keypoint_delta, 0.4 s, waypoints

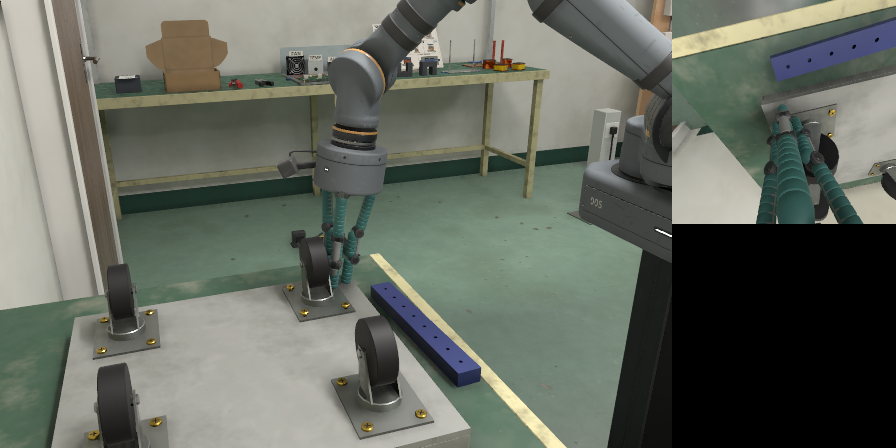R -9 388 802, -14 99 -5, 74 7 -67, 20. Base. Camera 1215, -1 36 93, 100 2 0

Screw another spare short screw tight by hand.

R484500517509500450529500506 B500500500
